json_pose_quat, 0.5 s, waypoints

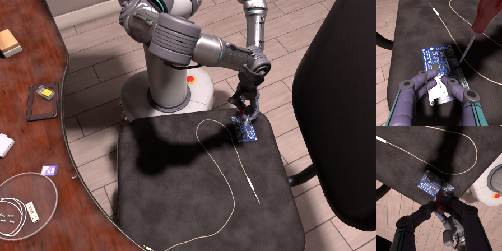R 321 -232 618, 0 0 -100, -91 41 0, 5, tips 0 -9 95, 8 6 96, -8 10 96. L 340 -193 514, 14 -76 -64, -98 -18 0, 4, tips 0 8 97, 8 -8 96, -8 -8 97. Camera 337 -774 1344, -17 51 -85, 95 31 0
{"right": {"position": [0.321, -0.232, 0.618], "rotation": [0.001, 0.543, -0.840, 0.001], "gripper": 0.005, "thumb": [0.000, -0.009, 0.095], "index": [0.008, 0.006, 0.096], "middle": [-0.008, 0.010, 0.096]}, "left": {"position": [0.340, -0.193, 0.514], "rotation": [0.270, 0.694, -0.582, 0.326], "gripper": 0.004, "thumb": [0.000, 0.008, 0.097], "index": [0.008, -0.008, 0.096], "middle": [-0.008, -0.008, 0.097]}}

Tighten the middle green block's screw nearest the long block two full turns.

{"right": {"position": [0.321, -0.232, 0.615], "rotation": [0.001, 0.612, -0.791, 0.000], "gripper": 0.000, "thumb": [0.000, 0.004, 0.089], "index": [0.008, 0.000, 0.093], "middle": [-0.008, -0.004, 0.090]}, "left": {"position": [0.340, -0.193, 0.512], "rotation": [0.271, 0.695, -0.582, 0.325], "gripper": 0.007, "index": [0.008, -0.008, 0.097], "middle": [-0.008, -0.014, 0.100]}}
